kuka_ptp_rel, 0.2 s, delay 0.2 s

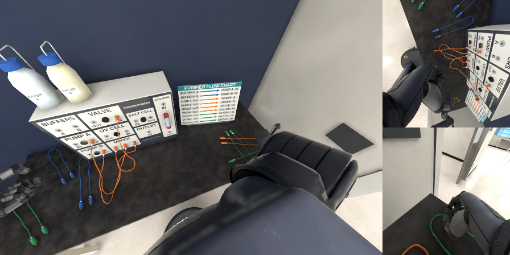R joints -21 28 36 76 -6 -93 152, 102 -689 28, 1 -44 -90, -100 -1 0, 0, tips 18 38 107, 19 51 108, 6 44 74, -10 40 66, -21 39 60. L joints 88 82 -88 119 -68 58 -46, 461 231 405, 27 -93 -26, -1 -27 96, 21, tips 17 -22 107, 17 -72 108, 6 -43 74, -10 -40 66, -21 -39 59. Torso joints 878. Base. Head -36 52. Camera 111 -44 763, 50 -37 -78, -59 -81 0

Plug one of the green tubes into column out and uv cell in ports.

R: PTP_REL {A1 -0.04, A2 -0.03, A3 0.02, A4 0.07, A5 0.00, A6 -0.01, A7 0.01}
R: GRIP(0.5)
R: SET_middle({middle_x 0.0, middle_y 0.1, middle_z -2.5})
R: SET_ring({ring_x 0.0, ring_y 0.0, ring_z -2.3})
R: SET_little({little_x 0.1, little_y 1.0, little_z -1.2})
L: PTP_REL {A1 0.00, A2 0.06, A3 0.00, A4 0.02, A5 0.02, A6 0.00, A7 -0.04}
L: GRIP(21.0)
